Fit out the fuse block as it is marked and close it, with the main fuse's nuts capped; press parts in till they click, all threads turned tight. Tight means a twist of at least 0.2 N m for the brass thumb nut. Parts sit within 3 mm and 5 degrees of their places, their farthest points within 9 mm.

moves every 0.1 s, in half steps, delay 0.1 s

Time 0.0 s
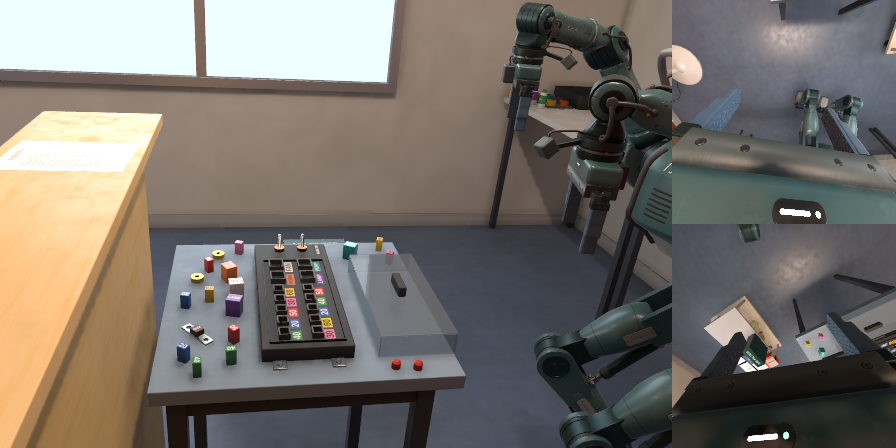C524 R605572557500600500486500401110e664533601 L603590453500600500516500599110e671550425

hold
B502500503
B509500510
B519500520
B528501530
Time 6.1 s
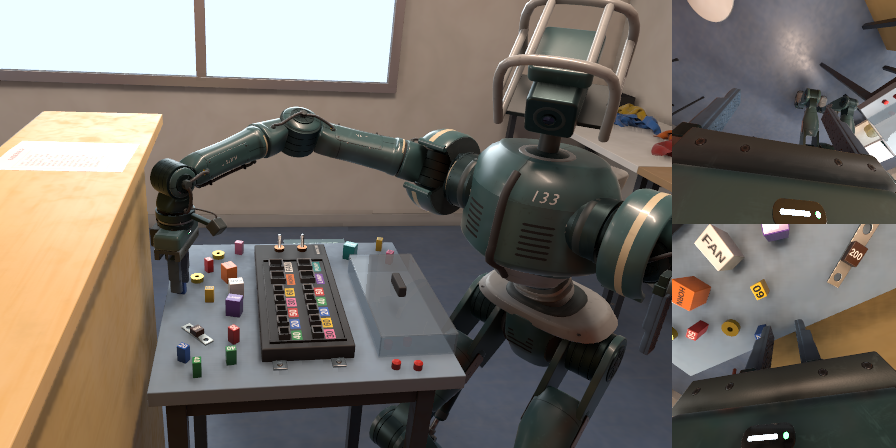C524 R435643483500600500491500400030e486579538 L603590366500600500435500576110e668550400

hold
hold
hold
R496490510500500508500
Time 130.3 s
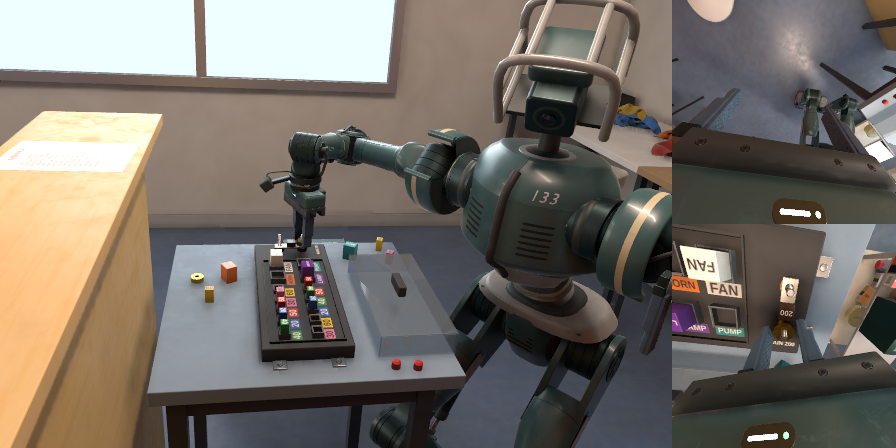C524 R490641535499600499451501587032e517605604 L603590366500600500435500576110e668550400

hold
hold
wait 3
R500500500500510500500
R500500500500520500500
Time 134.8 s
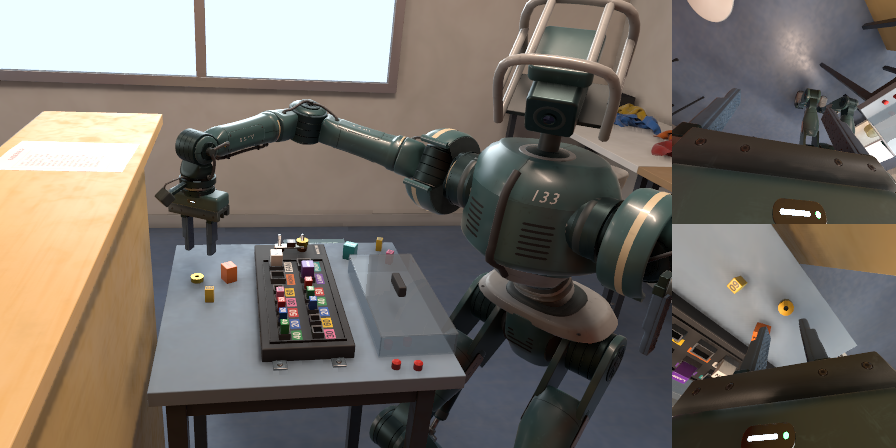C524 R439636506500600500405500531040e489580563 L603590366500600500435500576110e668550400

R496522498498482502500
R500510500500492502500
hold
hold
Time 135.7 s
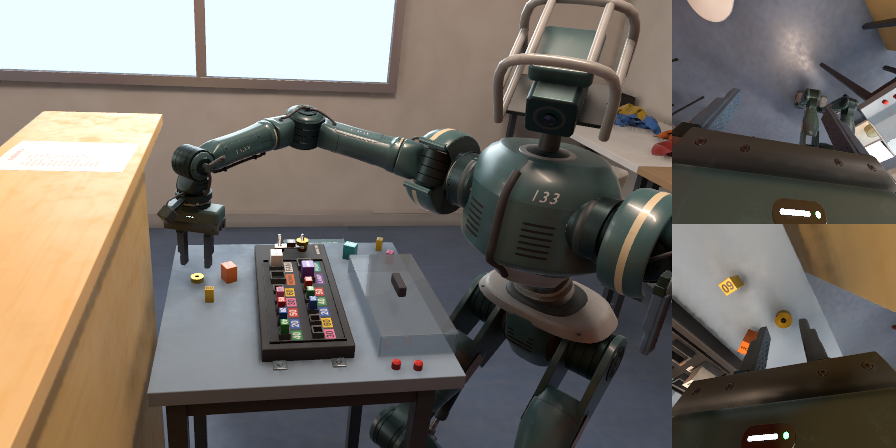C524 R438643505499600499401500517040e488583562 L603590366500600500435500576110e668550400

R500528500e498506498
R500526502498500498500
R500518500
R500510500
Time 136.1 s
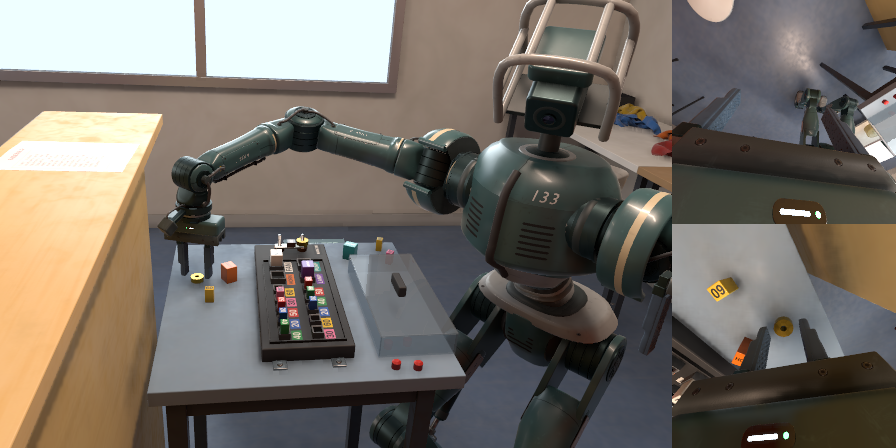C524 R438649505500600499401500517040e488583561 L603590366500600500435500576110e668550400

hold
R500502500
R500502500500500500460
hold
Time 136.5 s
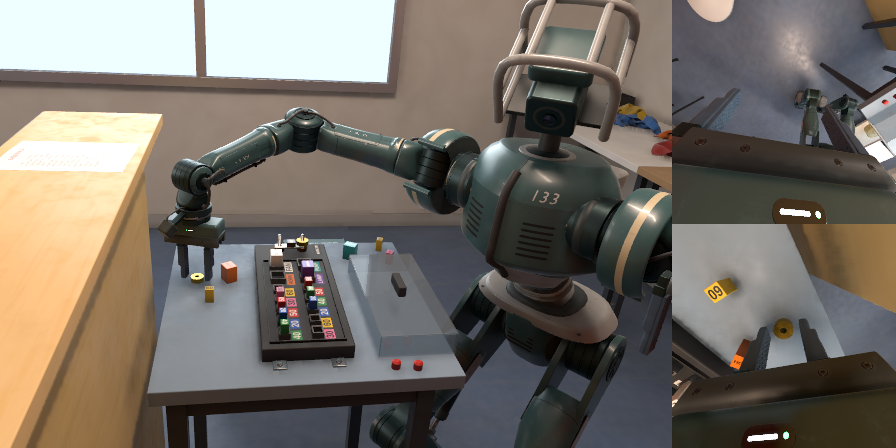C524 R438650505500600499401500517040e488584561 L603590366500600500435500576110e668550400

hold
hold
hold
hold
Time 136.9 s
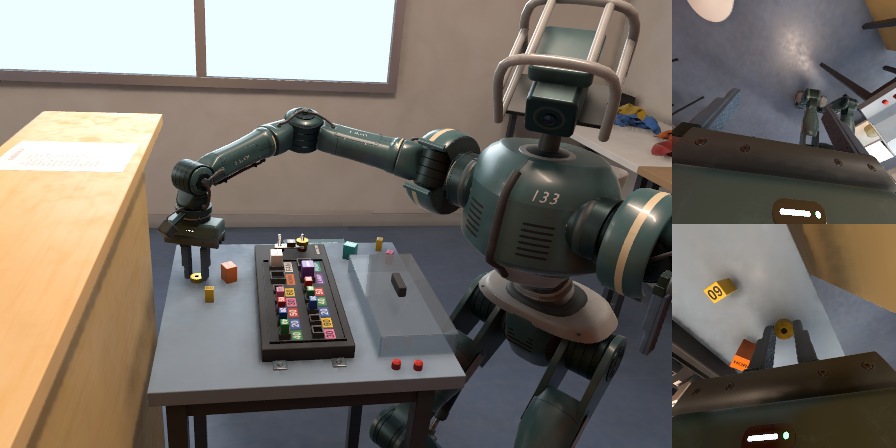C524 R438650505500600499401501517025e488584561 L603590366500600500435500576110e668550400

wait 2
R500480500
R502458502
R512436506
R524424515
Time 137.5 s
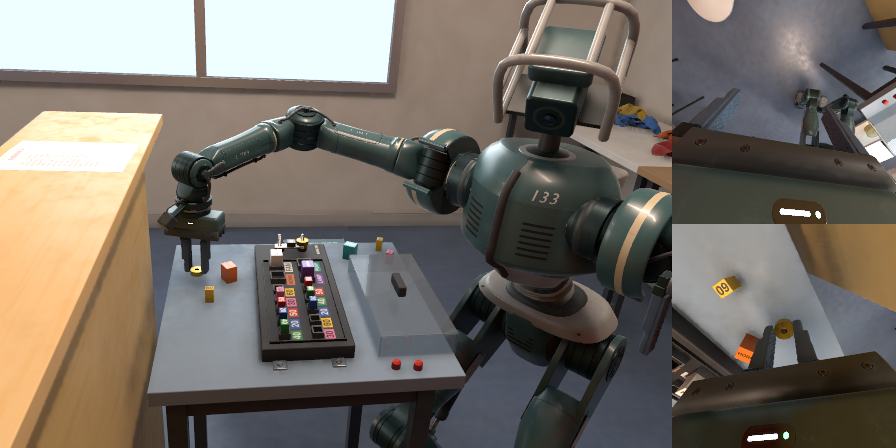C524 R438644505500600499401500517025e488583562 L603590366500600500435500576110e668550400

R541422529
R559432542
R573448548
R578464552
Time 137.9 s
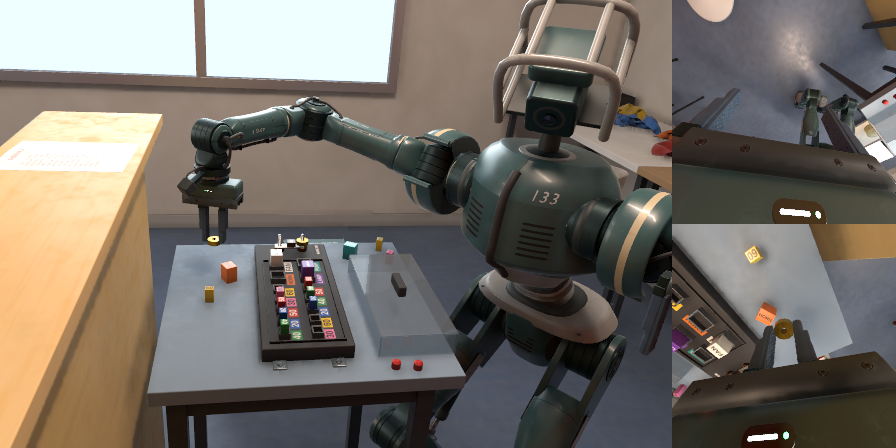C524 R448629512500600498401500517025e492580572 L603590366500600500435500576110e668550400

R582478556
R586486559
R588494561
R584502557
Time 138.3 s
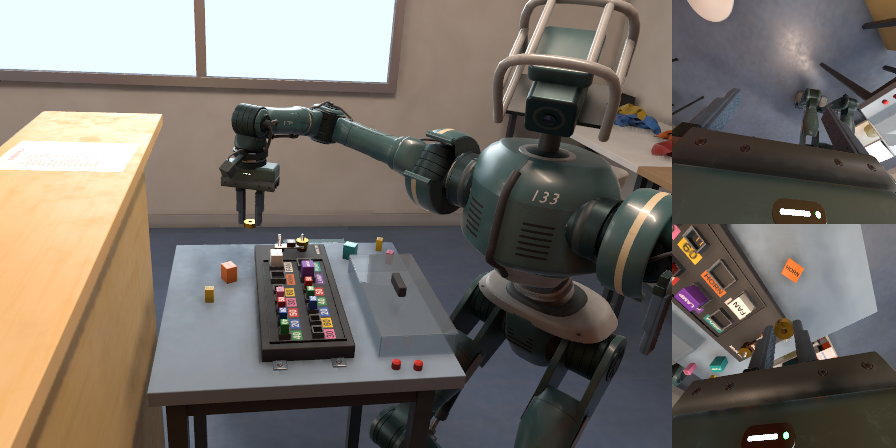C524 R466624524499600499401500517025e500586587 L603590366500600500435500576110e668550400

R567520544
R547534531502498500500
R524534517
R508526504
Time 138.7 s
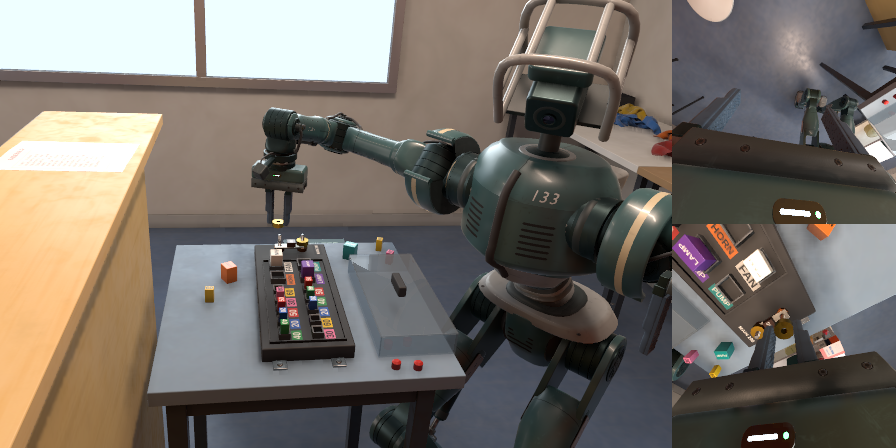C524 R478629532499600499401499516025e508595598 L603590366500600500435500576110e668550400

R502516500500500498500
hold
hold
hold
hold
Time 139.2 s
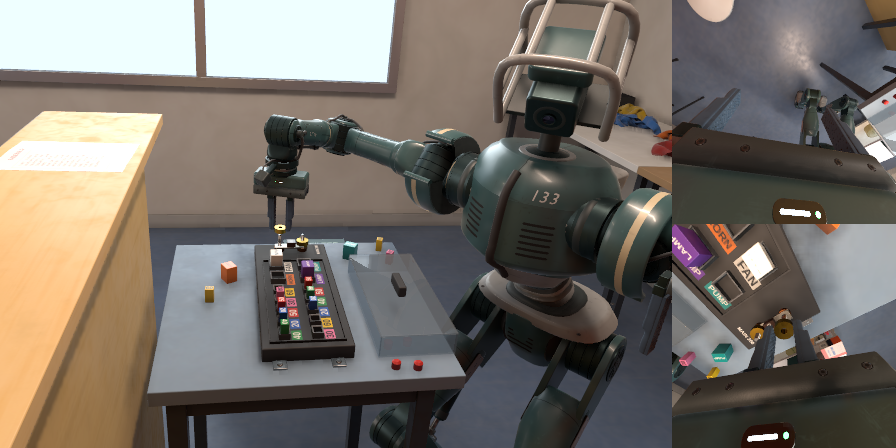C524 R478632532500600499401500516025e510597599 L603590366500600500435500576110e668550400

R498502500
R498506500
R498510500
R500512500
R502512500
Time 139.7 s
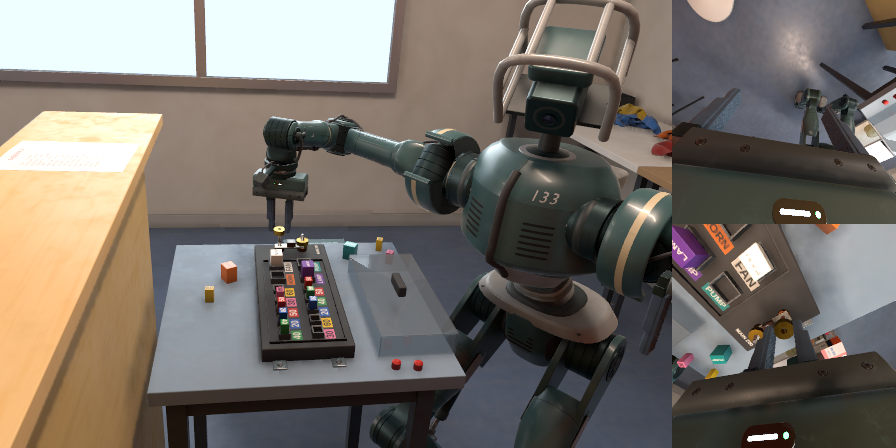C524 R478633532500600499401500516025e510597599 L603590366500600500435500576110e668550400

R502512500
R500512500
R500512500
R500512500
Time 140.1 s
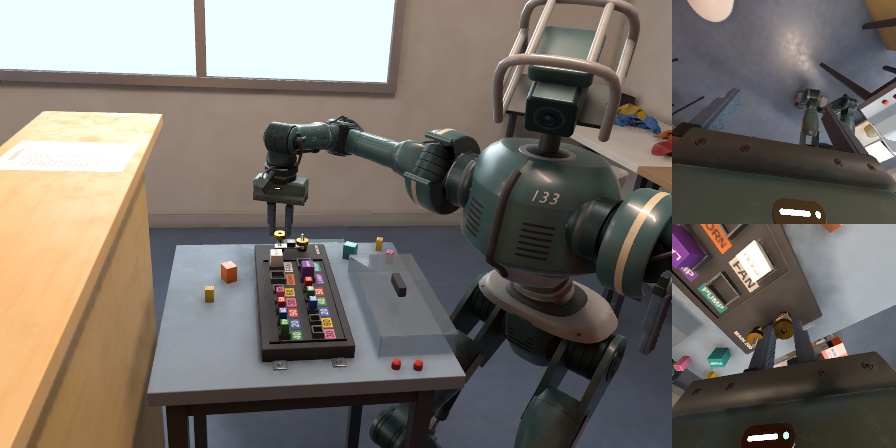C524 R478636532500600500401500516024e510597599 L603590366500600500435500576110e668550400

R500510500
R500510500
R500510500
hold
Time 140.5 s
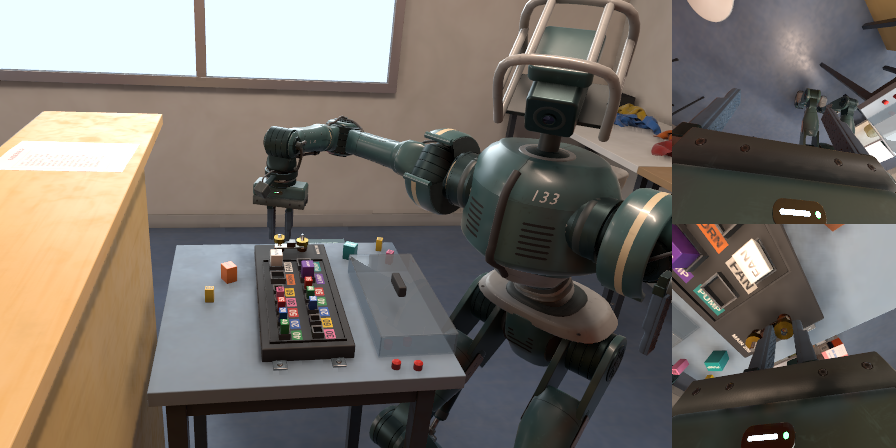C524 R478638532500600499401500516024e510597600 L603590366500600500435500576110e668550400

hold
hold
R500502500500508500500
R500502500500544500500
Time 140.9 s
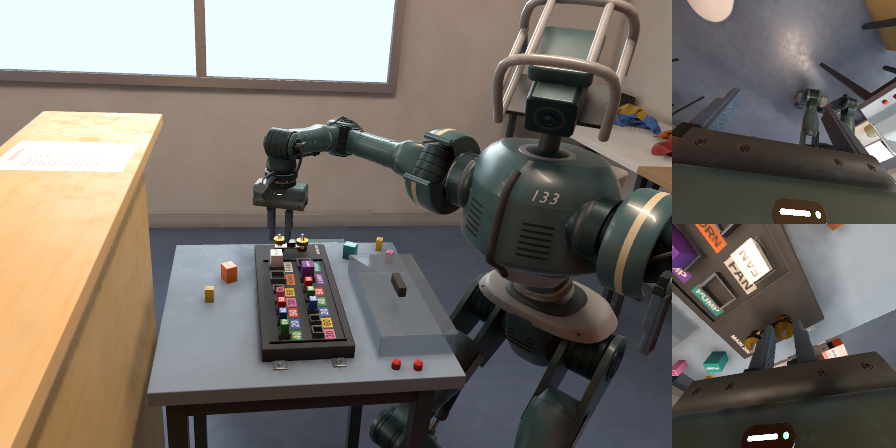C524 R478639532500600500401500516024e511598600 L603590366500600500435500576110e668550400

R500502500500584500500
R500502500500604500500e500508500 Le500500500
R500502498500610500500
R500502498500610500500
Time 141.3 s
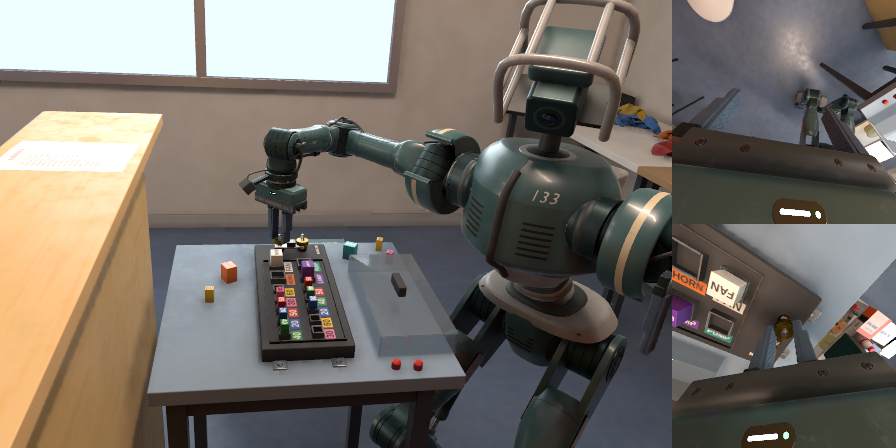C524 R478639532500600500421500561024e511598600 L603590366500600500435500576110e668550400

R500502500500608500500
R500502500500608500500
R500502498500608500500
R500502498500608500500
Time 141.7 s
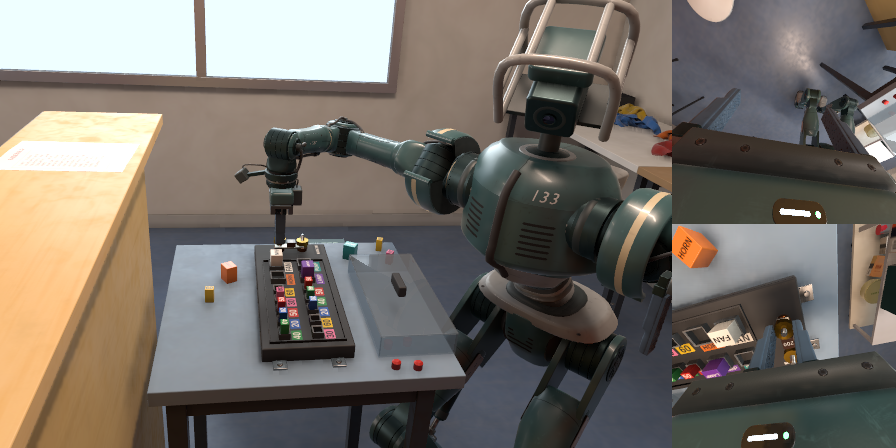C524 R478639533500600500487500599024e511598600 L603590366500600500435500576110e668550400

R500502498498610500500
R500502498498610500500
R500502498500610500500
R500502498500608500500e502504498
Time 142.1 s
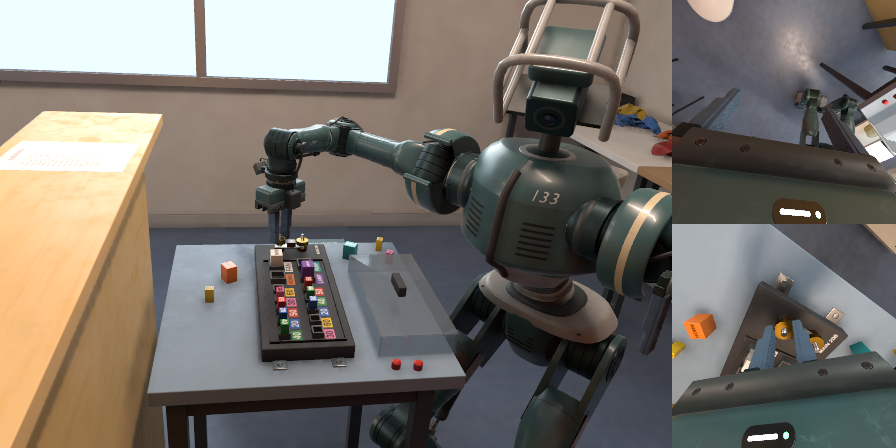C524 R478639533500600500569501572024e511598600 L603590366500600500435500576110e668550400

R500502498498608500500
R500502498498608500500
R500502498498600500500
R500502498498566500500
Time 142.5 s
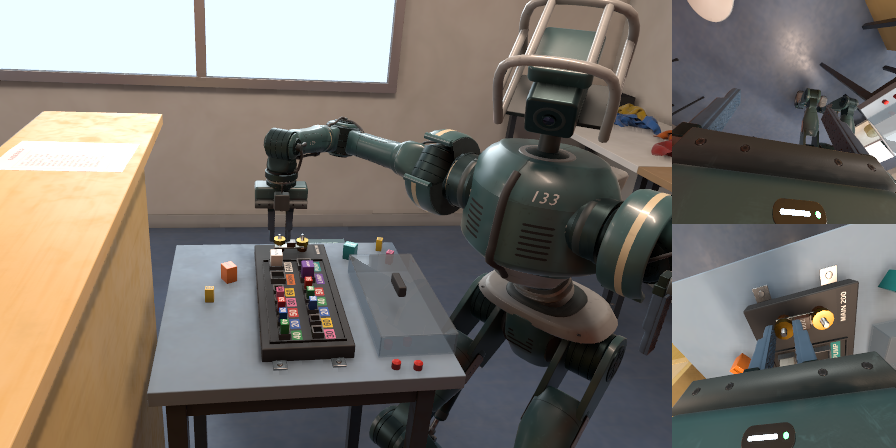C524 R478639533500600500599500513024e511598600 L603590366500600500435500576110e668550400

hold
R500502498500504500500
hold
hold
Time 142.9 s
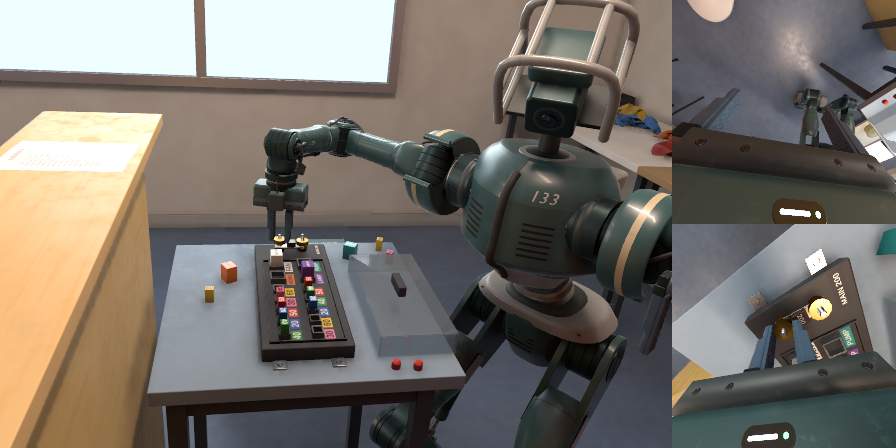C524 R478639533500600500599500483024e511598600 L603590366500600500435500576110e668550400

R500500500500500500500
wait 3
R500500500500500500510
R500500500500500500507
hold
hold
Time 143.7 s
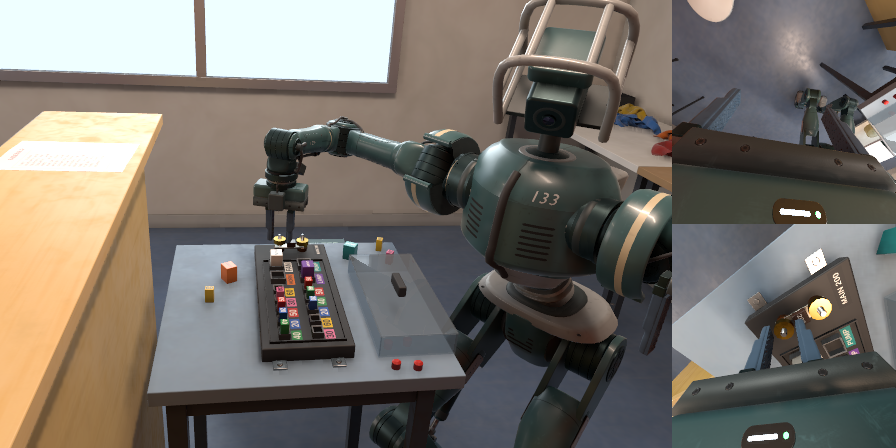C524 R478639533500600500599500483031e511598600 L603590366500600500435500576110e668550400

hold
R500494500
R500486498500496500484
R500486498498464500500
R500494498498422500500
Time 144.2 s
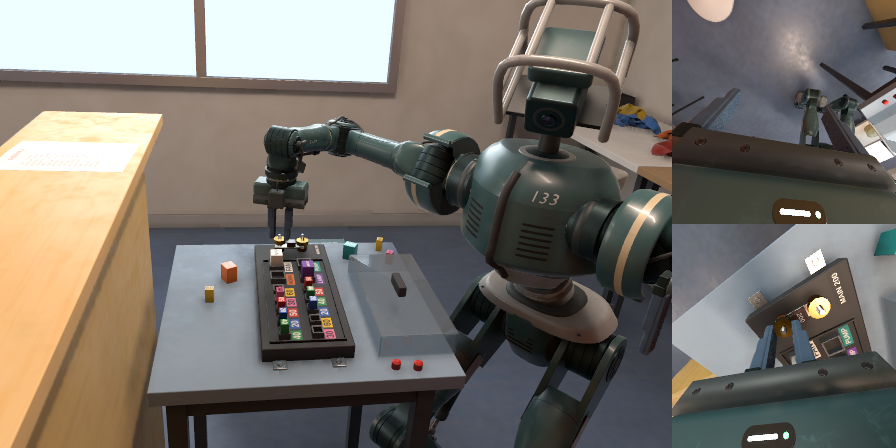C524 R478637532500600500599500486017e510598600 L603590366500600500435500576110e668550400

R500500500500398500500
R498500500500394500500
R500500500500394500500
R500500500500392502500
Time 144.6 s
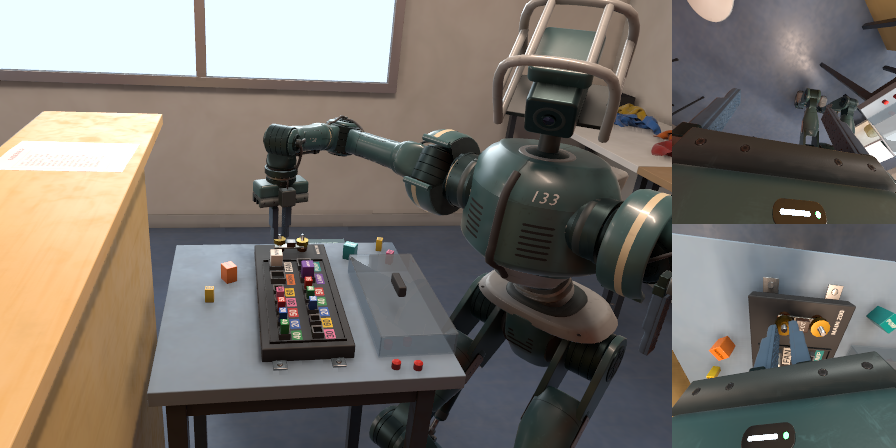C524 R478637532500600499584500555015e510597600 L603590366500600500435500576110e668550400

R500500500500392502500
R500500500500392500500
R500500500500392500500
R500500500500392500500
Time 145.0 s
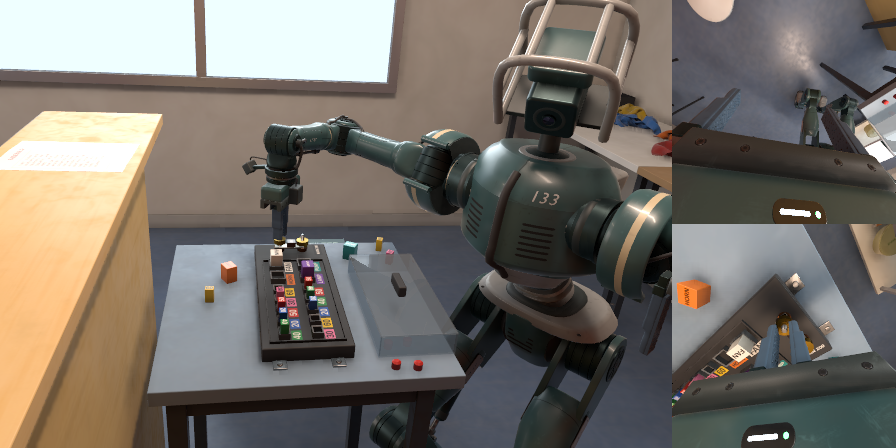C524 R478637532500600499521501598015e510597600 L603590366500600500435500576110e668550400

R500500500500392502500
R500500500500390502500
R500500500500392500500e500506500
R500500500500392500500
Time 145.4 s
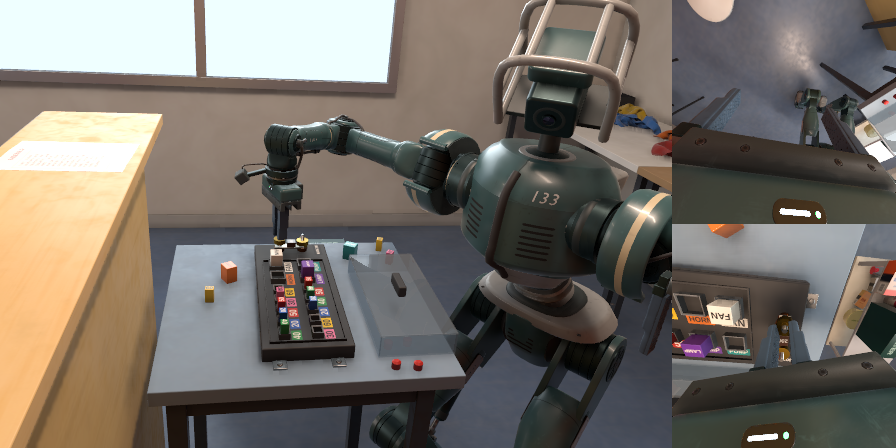C524 R478637532500600499454501589015e511597600 L603590366500600500435500576110e668550400

R500500500500392500500
R500500500500392500500
R500500500500392500500
R500500500500390500500
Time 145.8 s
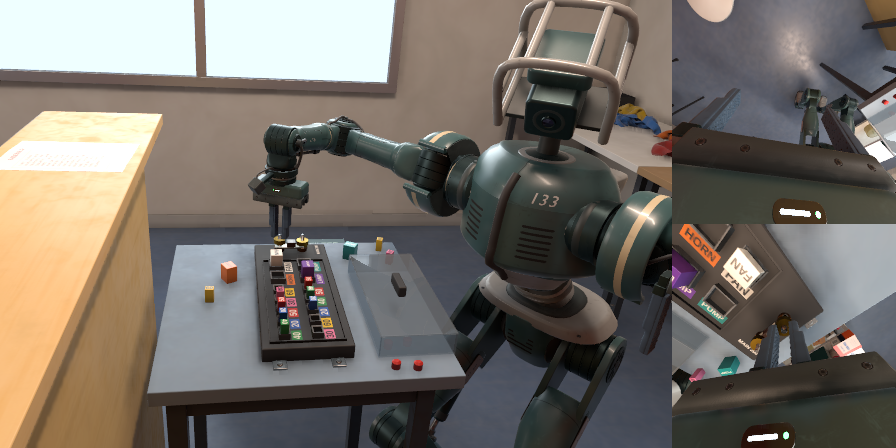C524 R478637532500600499405500532015e510597600 L603590366500600500435500576110e668551400

R500500500500392500500
R500500500500392500500
R500500500500392500500
R500500500500392500500
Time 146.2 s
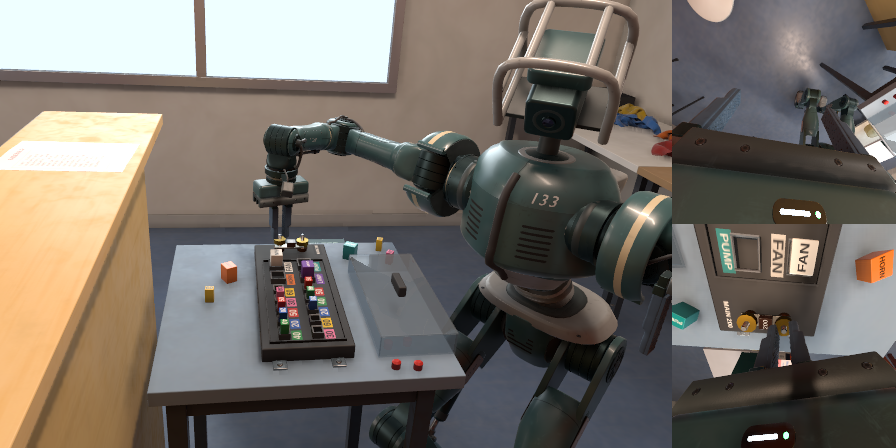C524 R478637532500600499415500447015e510597599 L603590366500600500435500576110e668551400

R500500500500392500500
R500500500500390500500
R500500500500392500500
R500500500500392500500e500508500 Le500500498
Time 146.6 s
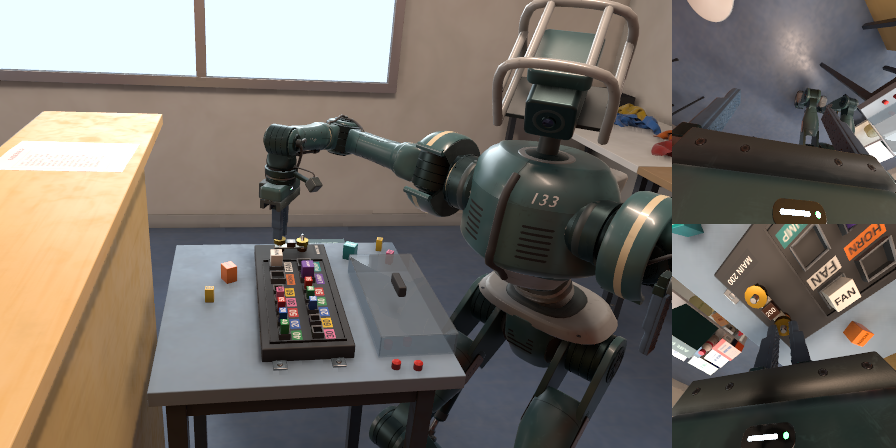C524 R478637532500600499477499403015e510597600 L603590366500600500435500576110e668551400

R500500500500392500500
R500500500498386502500
R500502500500386500500
R500500500500394500500
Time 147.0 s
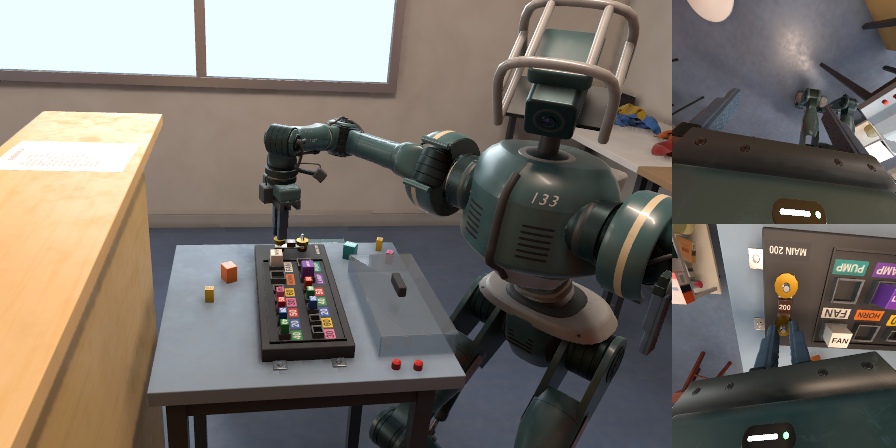C524 R478637532500600499552499415015e510598600 L603590366500600500435500576110e668551400

R500506500500426500500
R500516500500468500500
R500514500
R500510500
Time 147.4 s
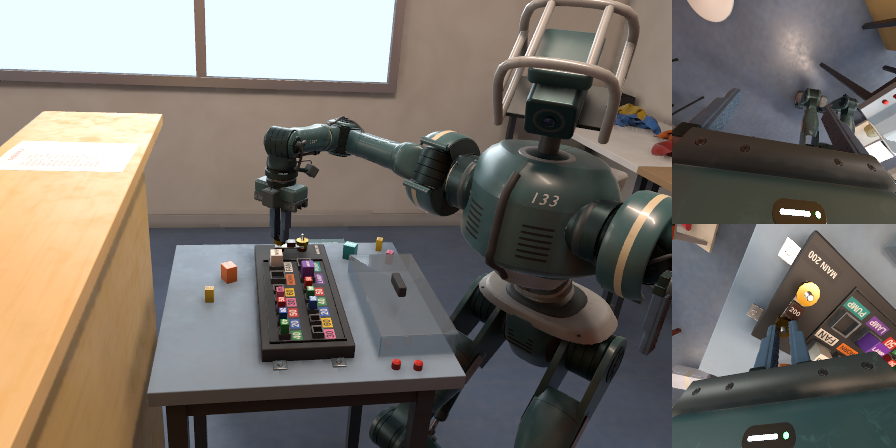C524 R478638532500600499583499444015e511598600 L603590366500600500435500576110e668551400

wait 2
R500510500500546500500
R500510500500594500500
R500510500500616498500
R500510500500618498500
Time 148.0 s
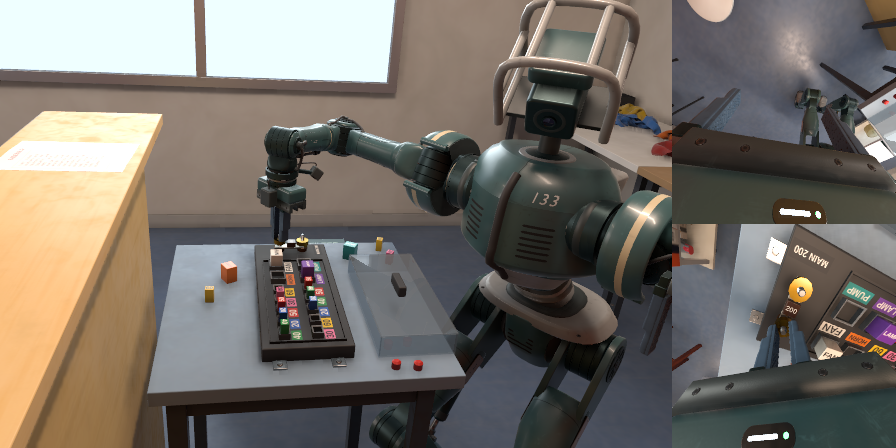C524 R478638532499600499562500422015e511597600 L603590366500600500435500576110e668551400

R500510500500616498500
R500510500500618500500
R500510500500618500500
R500510500498618500500
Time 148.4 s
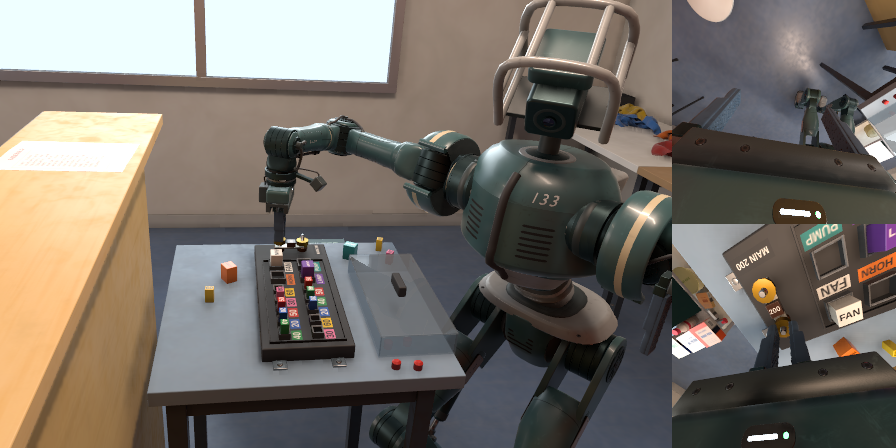C524 R478638532500600499494499400015e510597600 L603590366500600500435500576110e668551400

R502510500498618498500
R502510500500620498500
R502510498500618498500
R502510498500618500500
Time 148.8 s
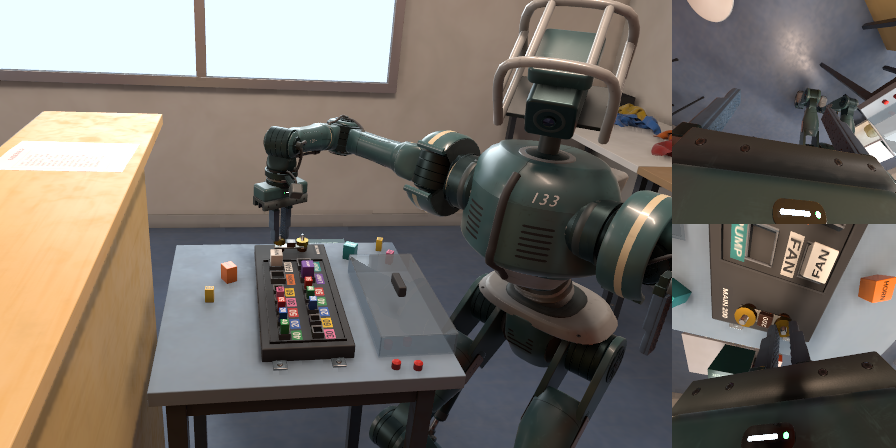C524 R478638532500600499416499446015e511597600 L603590366500600500435500576110e668551400

R502510498498620500500e502508502 Le500500500
R500510498498618500500
R500510498498618498500
R500510498500618498500
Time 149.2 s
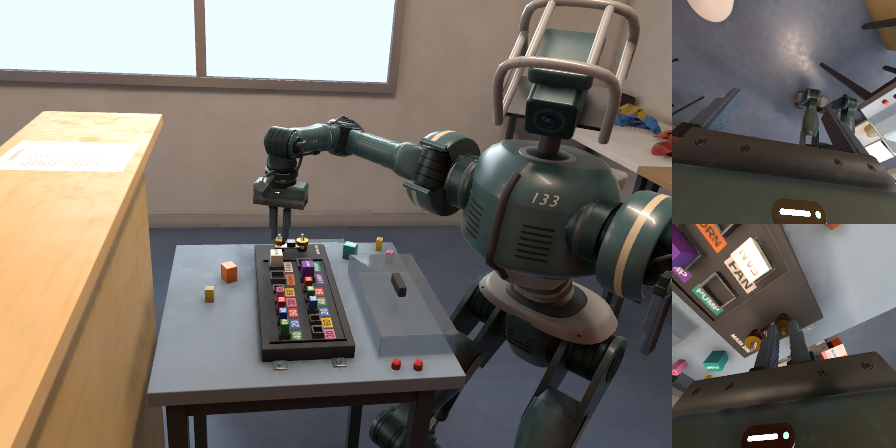C524 R478638533499600499401499516015e511597600 L603590366500600500435500576110e668551400

R500510498500618500500
R500510498500620500500
R500510498498618500500
R500510498498618500500
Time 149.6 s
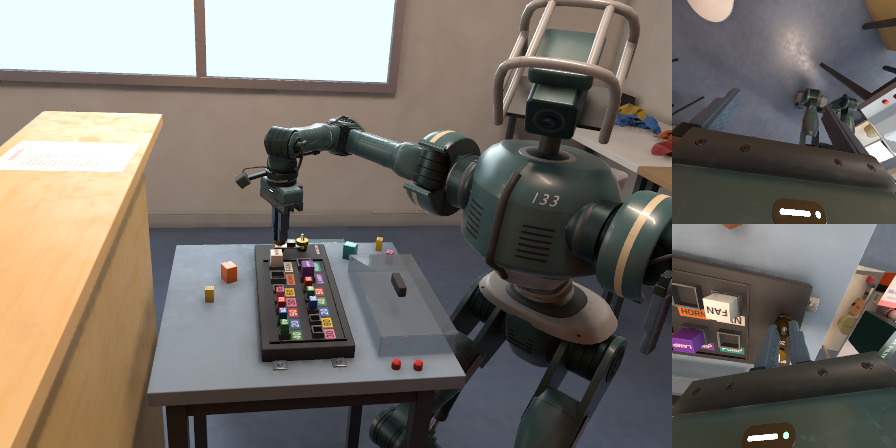C524 R478638533500600500455500589015e511597600 L603590366500600500435500576110e668551400

R500510498500618500500
R500510498500618498500
R498510498500618498500
R498510498498620500500
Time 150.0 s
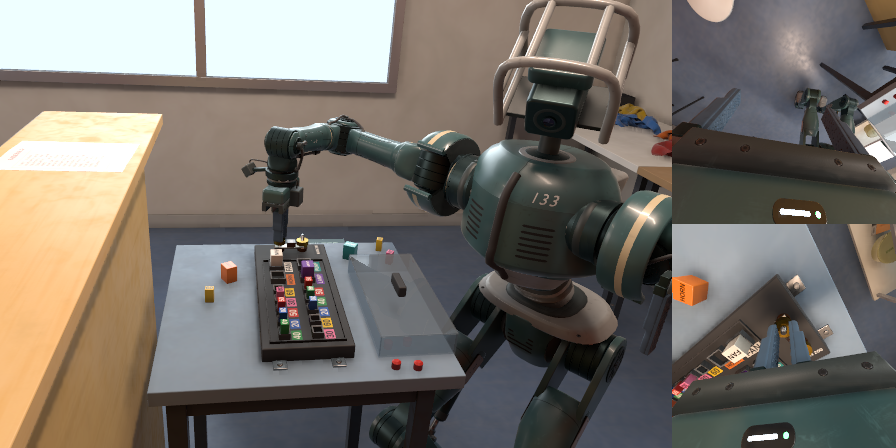C524 R478638532500600500535501594015e511597600 L603590366500600500435500576110e668551400

R498510498500618500500e504506500
R498510498500618500500e502506500
R500510500500618500500e502504500
R500510500498610500500e504500502
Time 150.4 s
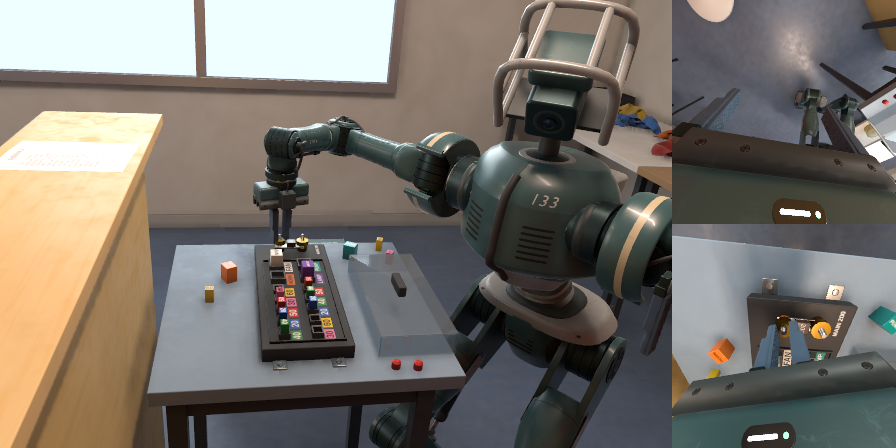C524 R478638532500600500593500536015e510597600 L603590366500600500435500576110e668551400

R500510500498572500500e504500502
R500510500500530500500e502500500
Re502502500
hold
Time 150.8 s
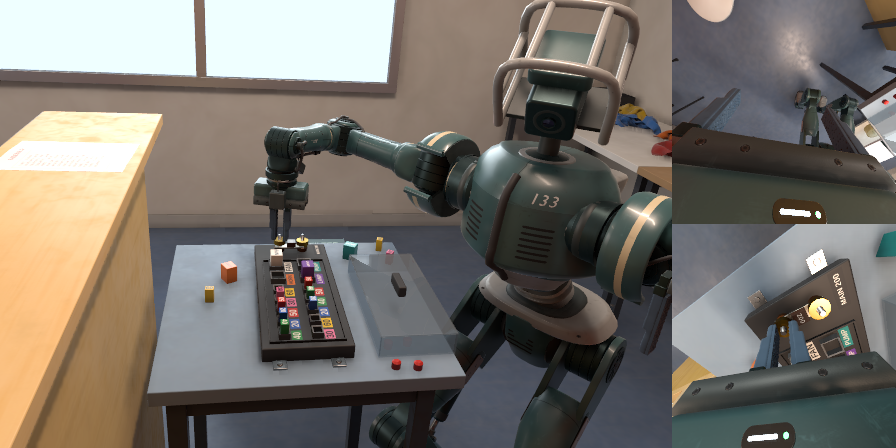C524 R478638532499600499599500485015e511597600 L603590366500600500435500576110e668551400

hold
R500502500
R500494500500494498500
R500494500500456500500
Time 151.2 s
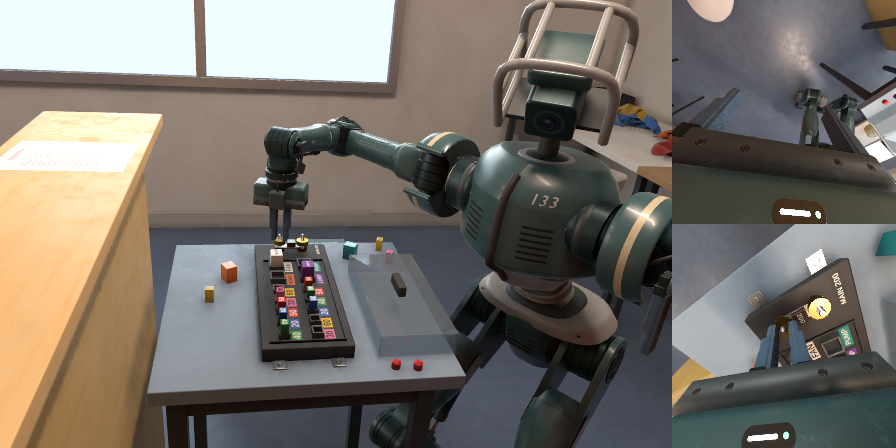C524 R478638532500600499599500485015e511597600 L603590366500600500435500576110e668551400

R500496500500412500500
R500500500500390500500
R500500500500386500500
R500500500500384502500
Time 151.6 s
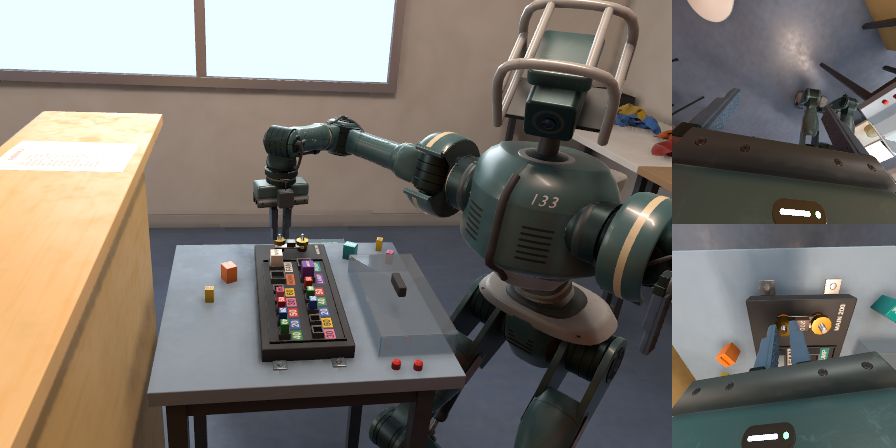C524 R478637532500600499593500536015e510597600 L603590366500600500435500576110e668551400

R500500500500384500500
R500500500500384500500
R500500500500384500500
R500500500500384500500
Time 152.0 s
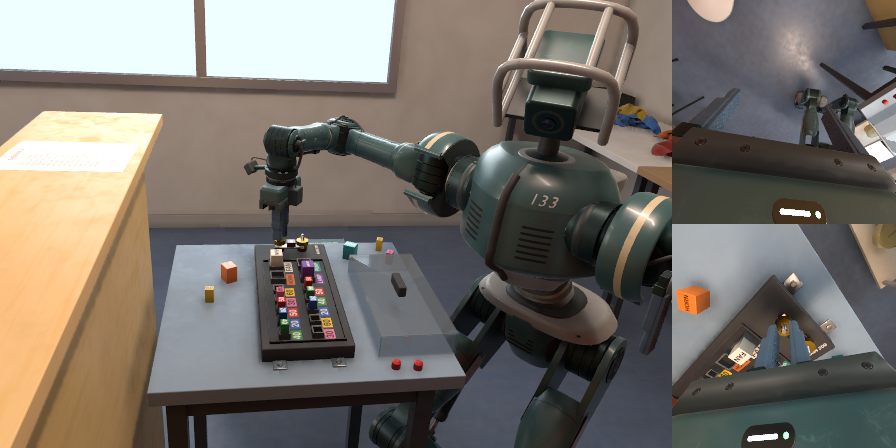C524 R478637532500600499527501596015e510597600 L603590366500600500435500576110e668551400

R500500500500384500500
R500500500500386500500
R500500500500384500500
R500500500500386500500
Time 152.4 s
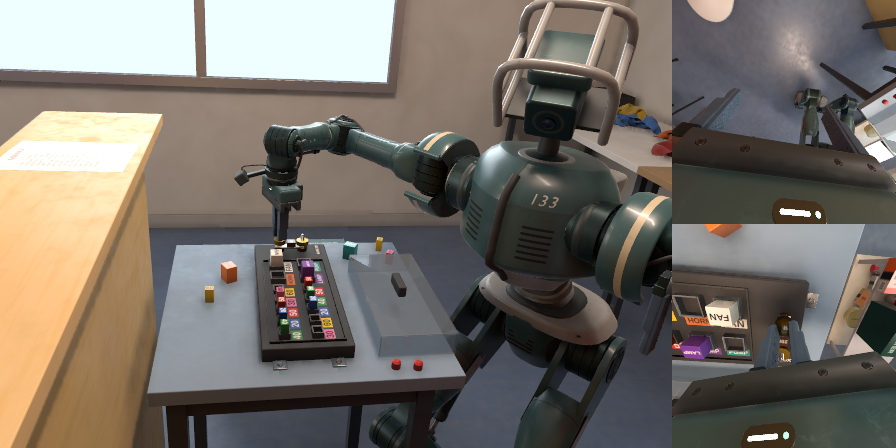C524 R478637532500600499446501584015e510597600 L603590366500600500435500576110e668551400

R500500500498386500500
R500500500498384500500
R500500500500386500500e500506500
R500502500500384502500
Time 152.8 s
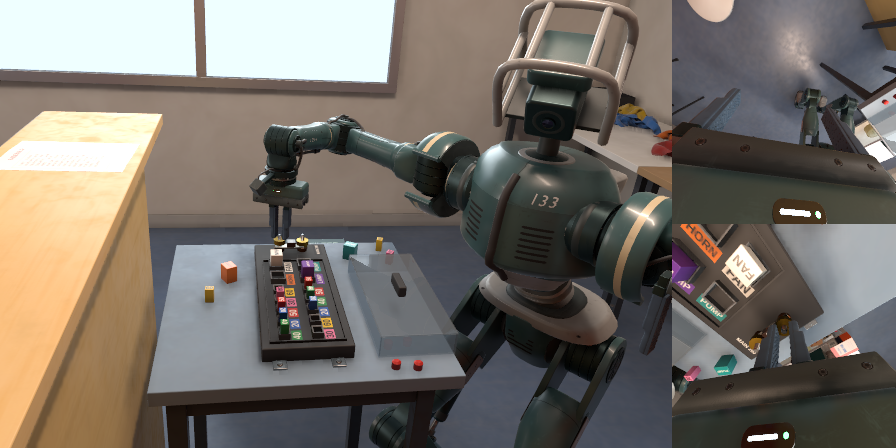C524 R478637532500600499401500517015e511596600 L603590366500600500435500576110e668551400

R498500500500384500500
R500500500500384500500
R500500500500386500500
R500500500500384500500
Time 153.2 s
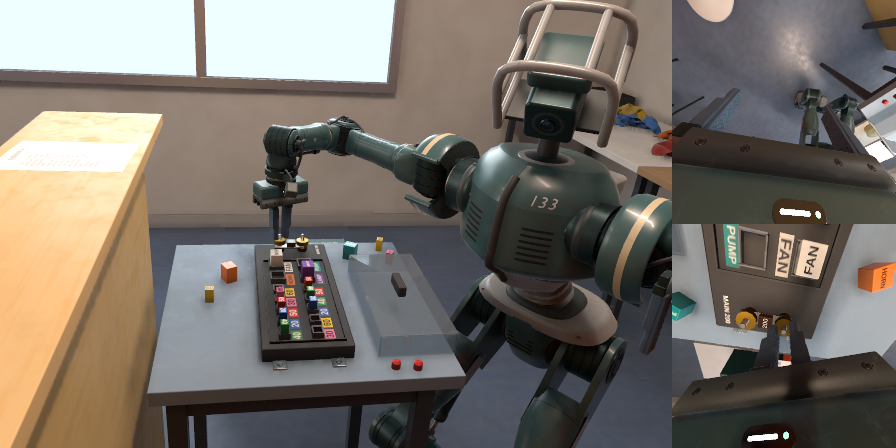C524 R478637532500600499421499438015e510597600 L603590366500600500435500576110e667552401

R500500500500384500500
R500500500500384500500
R500500500500384500500
R500500500500386502500
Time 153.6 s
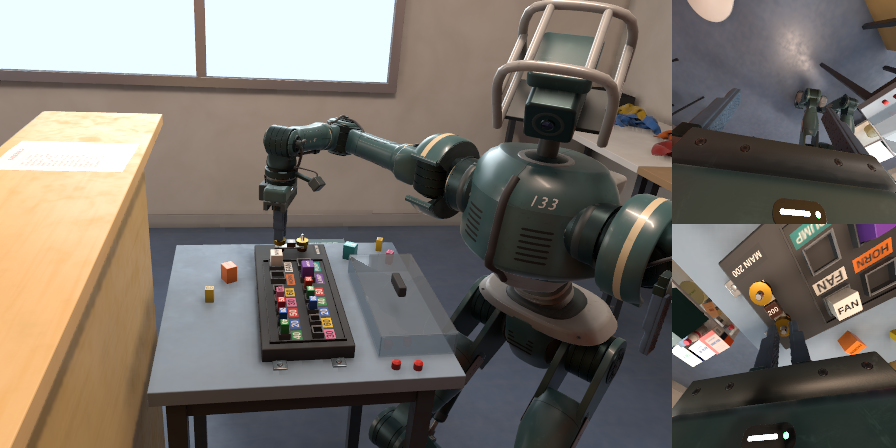C524 R478637532500600499493499400015e511597600 L603590366500600500435500576110e667552401

R500502500500386502500
R500500500500384500500
R500502500500390500500
R500510500500432500500
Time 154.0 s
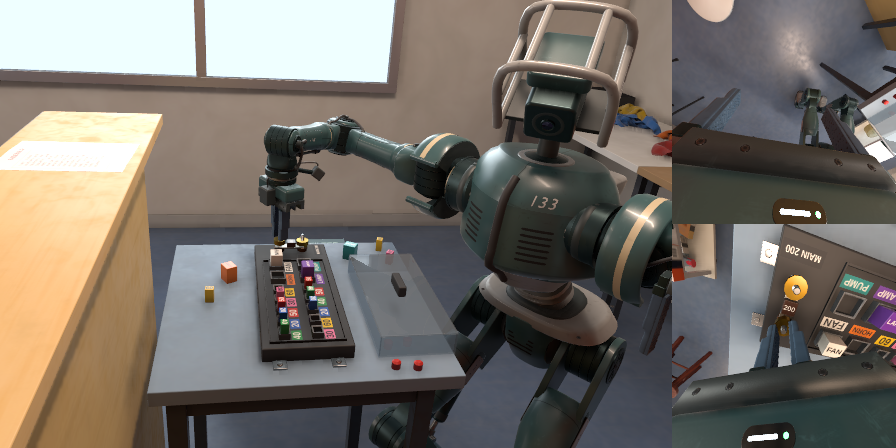C524 R478637532500600499561499421015e511597600 L603590366500600500435500576110e667552401

R500516500500472500500
R500512500
R500512500
hold
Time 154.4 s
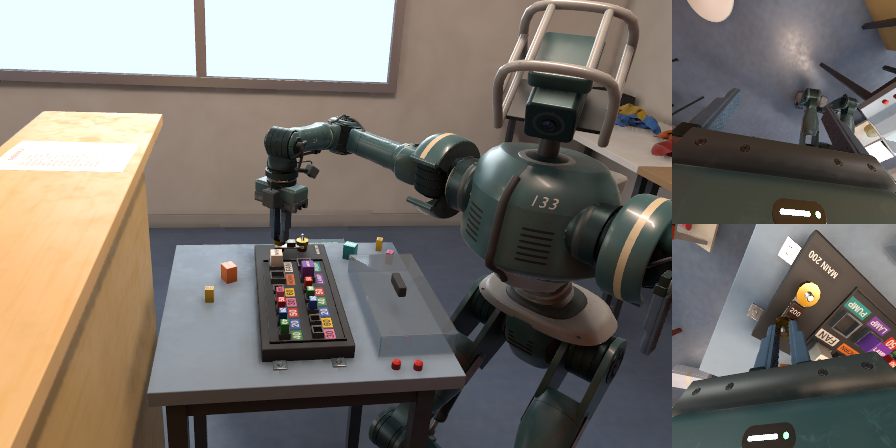C524 R478638532500600499583500444015e511596600 L603590366500600500435500576110e667552401

hold
R500512500500548498500
R500512500500594498500
R500512500500616498500
R500512500500616500500
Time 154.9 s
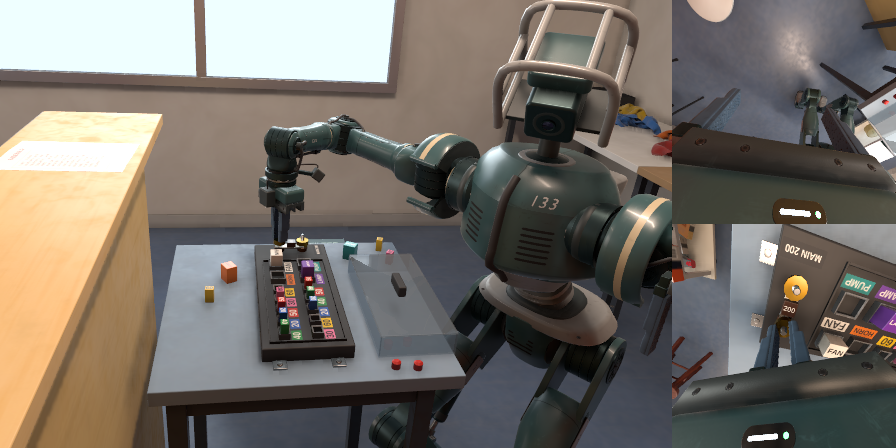C524 R478638532500600499553499415015e511596600 L603590366500600500435500576110e667552401

R500512500500618500500
R500512500500618498500
R500512500498618498500
R500512500500620498500
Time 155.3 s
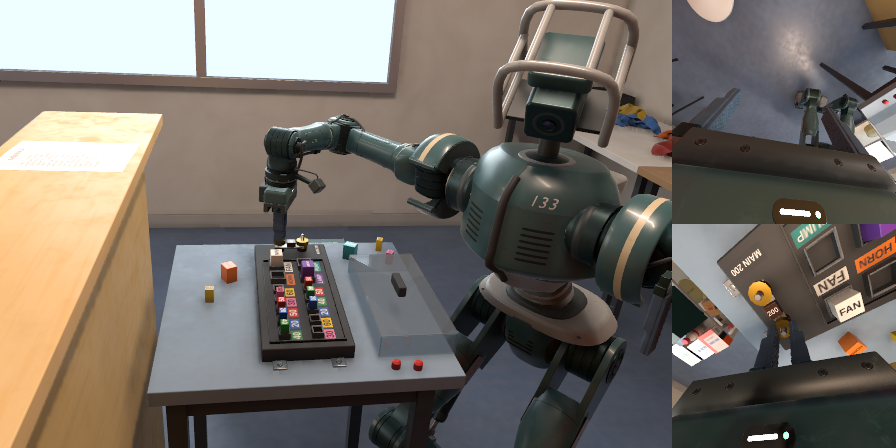C524 R478638532500600499473499404015e511596600 L603590366500600500435500576110e667552401

R500512500500620498500
R500512500500618500500
R500512498500620500500
R500512498500618500500
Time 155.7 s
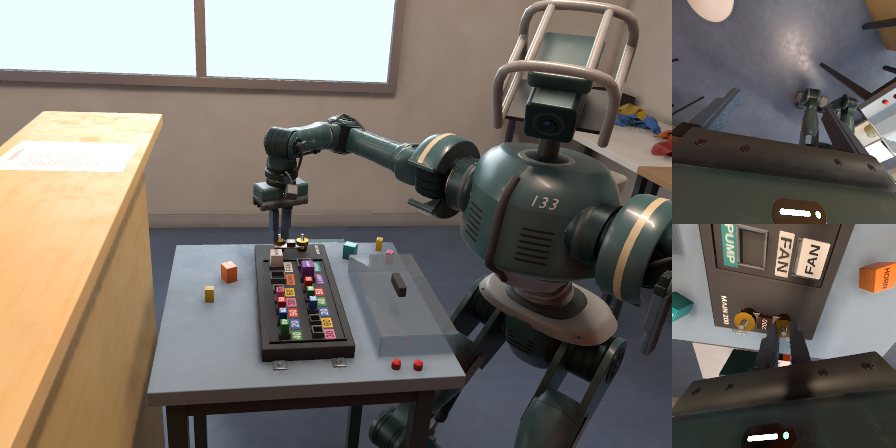C524 R478638532500600499415499447015e511596600 L603590366500600500435500576110e667552401

R500512498498618500500
R500512498498618500500
R500512498500618498500
R500512498500618498500
